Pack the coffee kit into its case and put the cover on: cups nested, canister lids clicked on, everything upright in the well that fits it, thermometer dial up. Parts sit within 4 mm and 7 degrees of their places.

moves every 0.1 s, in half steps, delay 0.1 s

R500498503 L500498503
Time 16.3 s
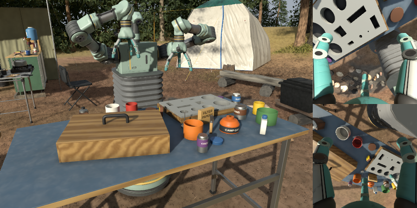C518 R458528563500600500593500538142t500418647i571541647m429541647e395495549 L531549572500600500407500462142t500582647i571459647m429459647e582503619

R500492503 L500492503
R500480503e502484499 L500480503e499484498
R498460501e500464500 L498460501e497464497
R500442503e500446500 L498442501e497448497
R498432504e500438503 L497432503e496440498
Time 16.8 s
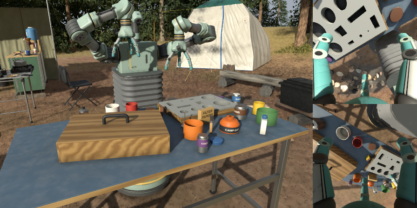C518 R458524563500600500593500538142t500418647i571541647m429541647e395490549 L531545572500600500407500462142t500582647i571459647m429459647e581498619

R498438504e501444502 L500438503e499444498
R498444501e500448500 L500442503e499448498
R498452501e502454496 L500452503e500454497
R500464500e502464493 L498464501e502462496
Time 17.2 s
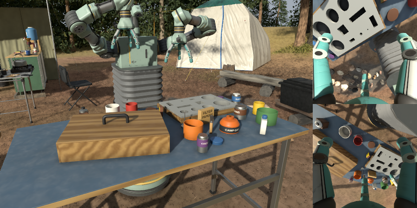C518 R458514563500600500593500538142t500418647i571541647m429541647e395480549 L531534572500600500407500462142t500582647i571459647m429459647e581488619

R500480503
hold
hold
hold
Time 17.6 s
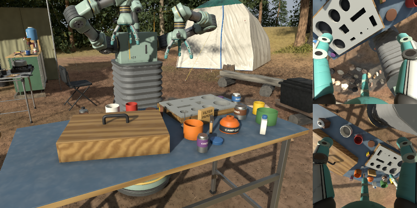C518 R458511563500600500593500538142t500418647i571541647m429541647e395478548 L531532572500600500407500462142t500582647i571459647m429459647e582486619

hold
hold
R473514499t500507500i494496500m506496500 L492510494500490500500t500492500i493504500m507504500
R447534493t500512500i490494500m510494500 L484526482500480500500t500488500i489506500m511506500
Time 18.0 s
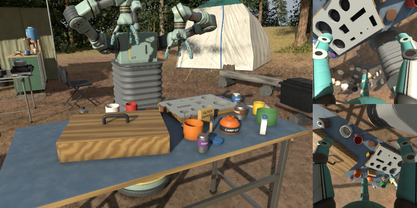C518 R457511563500600500593500538142t500420647i570540647m430540647e394478548 L531532572500600500408500461142t500580647i570460647m430460647e581486619

R414556487t500511500i490494500m510494500 L475544468500468500500t500489500i490506500m510506500
R398568483t500509499i491495499m509495499 L467554462500460500500t500491500i491505500m509505500
R386574482t500506500i491495500m509495500 L465560459499456498500t500494500i490506500m510506500
R385576483t500505500i490495500m510495500 L465562459499454498500t500495500i490506500m510506500
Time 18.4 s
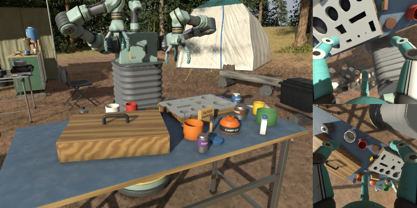C518 R444520560500600500593500538118t500432647i558533647m442533647e382485549 L527539566500600500416500446119t500568647i558466647m442466647e579490614

R386576485t500506500i490494500m510494500 L468562459499454498500t500495500i491505500m509505500
R389574485t500507500i490494500m510494500 L468562459498454501500t500493500i490506500m510506500
R389574485t500508500i490494500m510494500 L469562458498454501500t500492500i490506500m510506500
R389574482t500508500i490494500m510494500 L469562458498454501500t500492500i490506500m510506500
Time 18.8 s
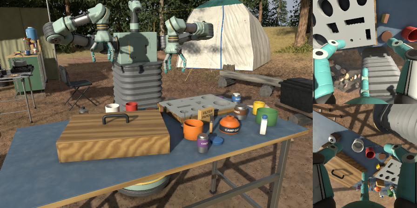C518 R423535556501600500593499538093t500441647i545526647m455526647e356499559 L521551558500600500436500423092t500559647i545474647m455474647e574500604

R388576483t500508500i490494500m510494500 L469562458499454498500t500492500i490506500m510506500
R391572483t500508500i491495500m509495500 L468562459500454500500t500492500i490506500m510506500
R405564487t500509500i495498500m505498500 L469562461500456500500t500491500i489506500m511506500
R426550490t500511500i496498500m504498500 L469562458498456501500t500490500i489506500m511506500
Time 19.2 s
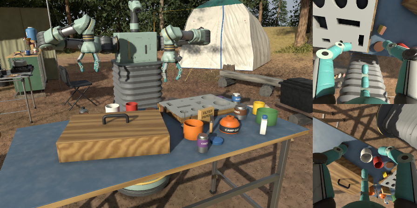C518 R404548553501600501593499538070t500451647i535520647m465520647e340509574 L515562550500600501459501409068t500549647i533481647m467481647e568508597

R456530495t500508500i499500500m501499500 L470560460497456500500t500488500i489506500m511506500e456558464
R480512499t500506499i490494498m510494498 L471562457497454500500t500488500i495503500m505503500
Rt500503500i499499500m501499500 L469564458499454498500t500487500i495503500m505503500
Rt500506499i493496498m507496498 L468568456500454500500t500487500i497502500m503502500
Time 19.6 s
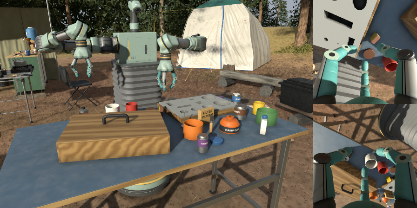C518 R398552552500600500593500538056t500460646i529517646m471517646e336512579 L510573543500600500485500401044t500535647i524486647m476486647e561518592

Rt500502500i504502500m496502500 L468568459500456500500t500497499i494504498m506504498
L471568464498458501500t500490496i484509493m516509493
L479562476497468500500t500496499i497502499m503502499
Ri502501501 L487554485497480500500t500489497i492505496m508505496
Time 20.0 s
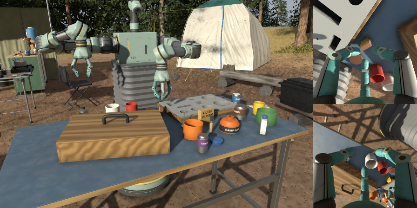C518 R398552552500600500593500538058t500462646i532518646m468518646e336512579 L505585536500600501510501400020t500524645i513492643m487492643e553527588

Rm499501501 L495536494t500502502i508495503m492495503
L499518498500496500500t500502502
hold
hold
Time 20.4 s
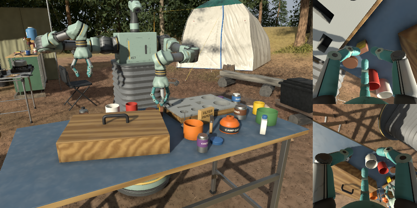C518 R398552552500600500593500538060t500462646i533519647m467519647e336512579 L504590535500600500514500401030t500524646i519489646m481489646e551530588

hold
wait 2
R503496503 L501494504
R502494506 L502494506
hold
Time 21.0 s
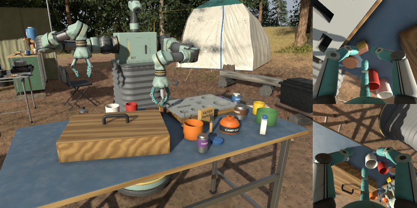C518 R398552552500600500593500538060t500462646i533519647m467519647e336512579 L504590535500600500514500401033t500525647i521488646m479488646e551530588

hold
hold
R501496502 L501514502
L501530502497502500500
L501544502498504501500
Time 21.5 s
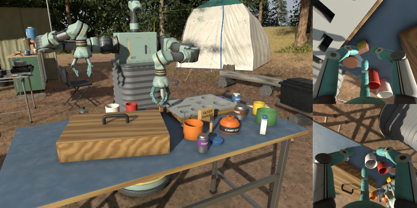C518 R398552552500600500593500538060t500462646i533519647m467519647e336512579 L504591535500600500514500401033t500525647i521488646m479488646e551531588

L503542503498504501500
L503528503
hold
hold
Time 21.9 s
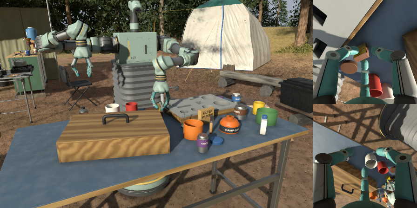C518 R398552552500600500593500538060t500462646i533519647m467519647e336512579 L504598535500600500512500401033t500525647i521488646m479488646e551535588

hold
Lt500495500i498502501m503502501
Lt500494500i497502501
Li496502500m504502500
Lt500494500i495503500m505503500
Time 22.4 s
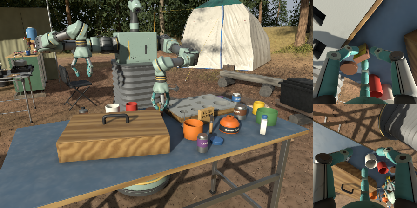C518 R398552552500600500593500538060t500462646i533519647m467519647e336512579 L504598535500600500512500401027t500520647i519489647m481489647e551535588

Lt500494500i495503500m505503500
Lt500494500i495503500m505503500
Lt500494500i495503500m505503500
Lt500497498i496502498m504502498
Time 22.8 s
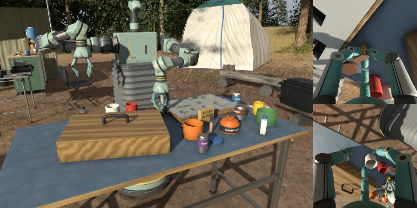C518 R398552552500600500593500538060t500462646i533519647m467519647e336512579 L504598535500600500512500401017t500515647i515491647m485491647e551535588

Lt500493496i490505494m510506494
Lt500489493i484509490m516509490
Lt500488494i483509490m517509490
hold
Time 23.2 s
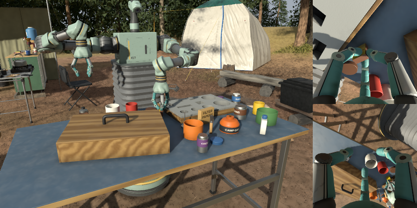C518 R398552552500600500593500538060t500462646i533519647m467519647e336512579 L504598535500600500512500401010t500510645i513494646m487494646e551535588

Lt500494497i483506491m517505491
Lm518505491
L501492502i482505491m518504491
L501480502
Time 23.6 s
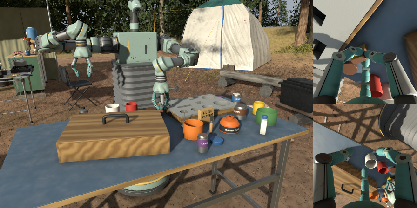C518 R398552552500600500593500538060t500462646i533519647m467519647e336512579 L504598535500600500512500401008t500507644i513495646m487495646e551535588

L501466502
L500458503i481504490m518504490
L501460504t500496498m519504490
L501470504m519503490
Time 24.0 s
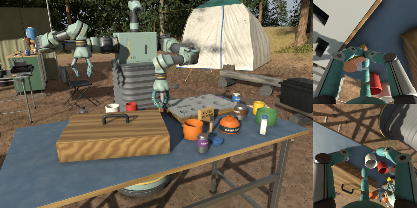C518 R398552552500600500593500538060t500462646i533519647m467519647e336512579 L504594535500600499512499401008t500507644i513494646m487495646e551533588

Li482504491m518503491
hold
hold
L507472508t500497498m519503490
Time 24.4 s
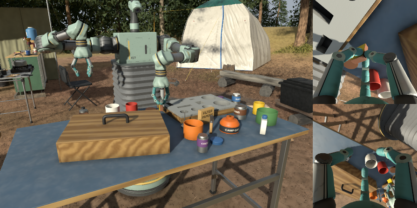C518 R398552552500600500593500538060t500462646i533519647m467519647e336512579 L504590535500600500512500401008t500507644i513494646m487495646e552530588

L513448515499504498500e513474502
L524438527497514497500t500498499i481503490m519502490
L531450539498526494500
L543470550496536493500
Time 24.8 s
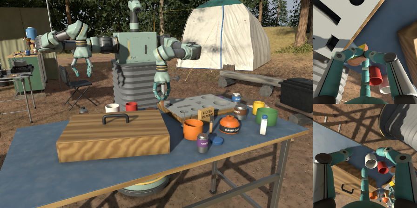C518 R398552552500600500593500538060t500462646i533519647m467519647e336512579 L506583537501600499508499400008t500508644i513494646m487494646e554527589

L550484558496542493500
L555496564495544491500t500498499
L556498565495544491500m520502490
L557500567496544490500t500499500i480503490
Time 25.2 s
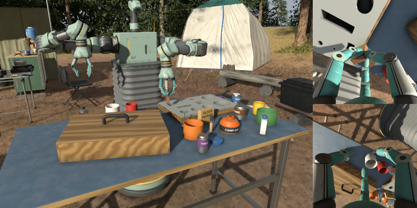C518 R398552552500600500593500538060t500462646i533519647m467519647e336512579 L516581548506600494480496402008t500508644i513494646m487494646e567522596

L559502568496544490500
L557502567496544490500
L557502567496544493500i480502490
L557502567496544493500
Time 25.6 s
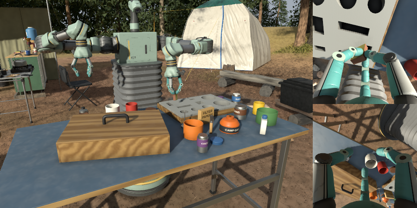C518 R398552552500600500593500538060t500462646i533519647m467519647e336512579 L525582557509599490459495409008t500508644i513494646m487494646e575520603

L559502568496544493500
L559502568495544491500
L560502567495544491500
L559502565496544490500
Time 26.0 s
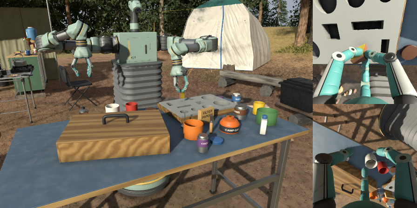C518 R398552552500600500593500538060t500462646i533519647m467519647e336512579 L536582569511598484434495425008t500508644i513494646m487494646e588517617

L557502567496544490500t500499500
L557500567496544490500
L556502565496542493500t500500499
L550500558496536493500
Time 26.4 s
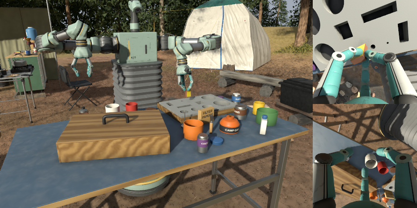C518 R398552552500600500593500538060t500462646i533519647m467519647e336512579 L545583580512597479417498445008t500508645i513494646m487494646e596515632

L539500545498528494500
L524500527497518497500t500499500
L512500514t500500501
hold
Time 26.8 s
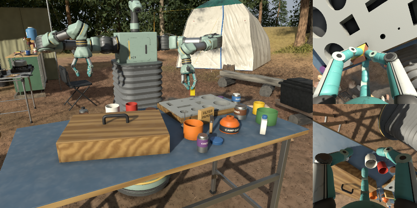C518 R398552552500600500593500538060t500462646i533519647m467519647e336512579 L551583586511596476410499457009t500508644i513494646m487494646e600515641

L500498503i480503489
Lt500492495i484508491m515507491
L500500503
L497512503499500498500i484507491m516507491
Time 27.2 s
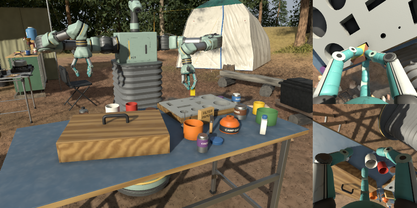C518 R398552552500600500593500538060t500462646i533519647m467519647e336512579 L551583586511596476410499457008t500507644i513495646m487495645e600515642

L495526504497500497500
L495532504
L497526503i483506491m516505491
L501516507
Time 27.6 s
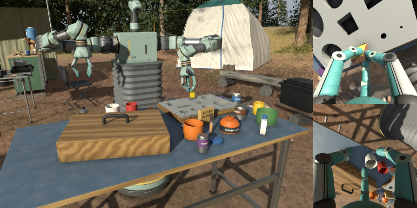C518 R398552552500600500593500538060t500462646i533519647m467519647e336512579 L550588586512596475410500457008t500508644i513495646m487495645e599518640

L504506510
L505500512
L504498510502500499500
L503502500513500500500t500494497i483505491
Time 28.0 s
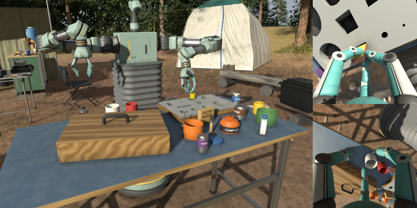C518 R398552552500600500593500538060t500462646i533519647m467519647e336512579 L550589587512596475410500457008t500507644i513495646m487495645e600519642

L502508487527500501500
L500514476541500502500
L498520473544500502500
L497524479538500501500m517504491
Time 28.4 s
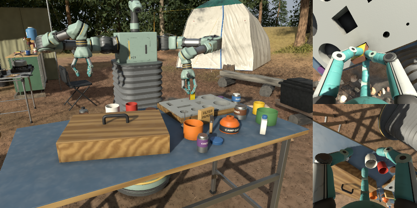C518 R398552552500600500593500538060t500462646i533519647m467519647e336512579 L551592585512599494410508458008t500508644i513495645m487495645e596517632

L498524486525500502500
L500522494513500500500
L500518500i482504491
L500512503
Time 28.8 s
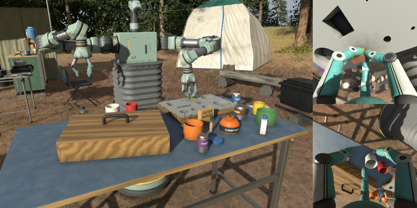C518 R398552552500600500593500538060t500462646i533519647m467519647e336512579 L550595583511599506410513459008t500508644i513495646m487495645e593518627

L500506503500500500500
Lt500495497m518504491
hold
hold
hold
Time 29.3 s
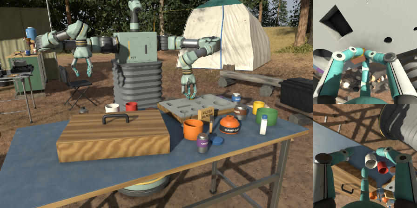C518 R398552552500600500593500538060t500462646i533519647m467519647e336512579 L550597583512599506410513459008t500507644i513494646m487495645e593519626

hold
L500500500
hold
hold
Lt500496498m518504491
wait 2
L501498502t500498499i491502496m509502496
L501496502t500500499i499500500m501500500
L500494503t500501500i501499500m499499500
L500490503t500503500i502499500m498499500
L500478503t500504500i503498499m497498499
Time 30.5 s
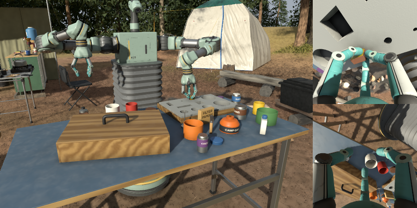C518 R398552552500600500593500538060t500462646i533519647m467519647e336512579 L550597583512599506410513459010t500508644i514494646m485494646e593519626

L501466502t500509501i505496500m495496500
L501458502t500510502m495495501
L500460503t500509502i503497501m498497501
L500472503
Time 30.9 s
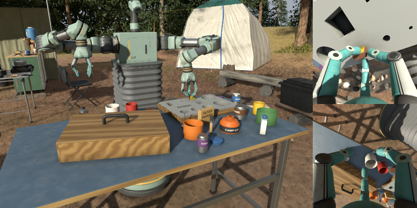C518 R398552552500600500593500538060t500462646i533519647m467519647e336512579 L550591583512599506410513459025t500518645i519490646m481490646e593515626

L500484503t500503501m500499500
hold
hold
hold
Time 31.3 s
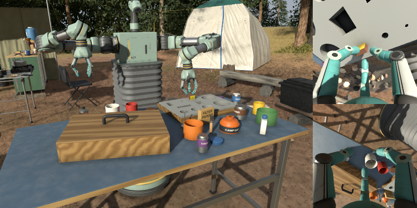C518 R398552552500600500593500538060t500462646i533519647m467519647e336512579 L550589583512599506410513459028t500522646i520489646m480489646e593514627

L486478496498500501500t500509500i507495500m493496500
L467460489498502504500t500518500i514491500m485491500
L432456474497502505500t500524500i521487500m479488500
R500498503 L404468462498502507500t500518500
L383486453498502507500
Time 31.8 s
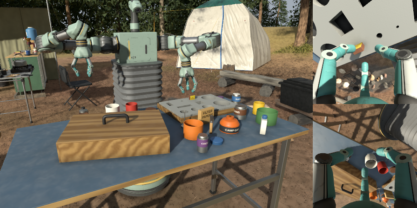C518 R398552552500600500593500538060t500462646i533519647m467519647e336512579 L546584581510599505409511459057t500538647i531482647m469482647e591512624

L374494452498502507500
L373498451495502507500
L373498451495502507500
L373498451495502507500
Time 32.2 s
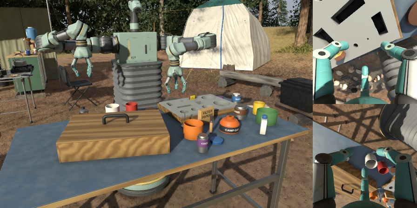C518 R398552552500600500593500538060t500462646i533519647m467519647e336512579 L522583571506600503409507460079t500547647i541476646m459476646e576514604

L374498452497502508500e408522424
L374502452497504508500e405528429
L381516454497504508500
L402548463
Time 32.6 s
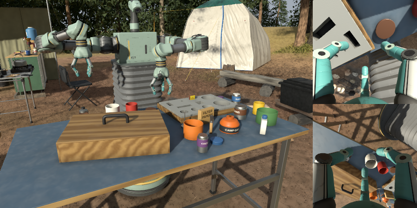C518 R398552552500600500593500538060t500462646i533519647m467519647e336512579 L501583562502600502408503462079t500548647i541476646m459476646e560518592

L430578474
L463592487497500503500
L486584496
L498556501
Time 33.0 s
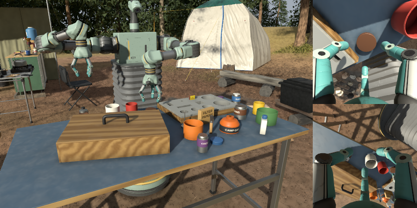C518 R398552552500600500593500538060t500462646i533519647m467519647e336512578 L489596557500600501407501462079t500548647i541476646m459476646e552528588

hold
hold
hold
hold
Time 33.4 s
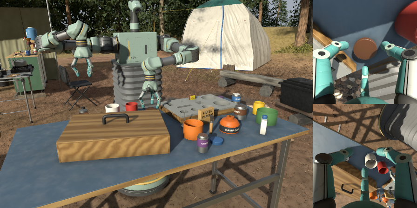C518 R398552552500600500593500538060t500462646i533519647m467519647e336512579 L489601557500600500407500462079t500548647i541476646m459476646e551530588

L501510507
L501524507
L501536507
L501534504
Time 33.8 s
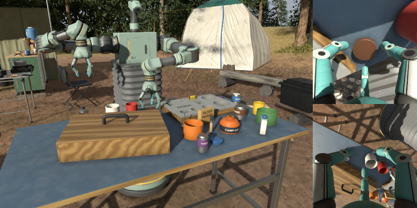C518 R398552552500600500593500538060t500462646i533519647m467519647e336512579 L489603558500600500407500462079t500548647i541476646m459476646e551531588

L501524504
hold
hold
hold
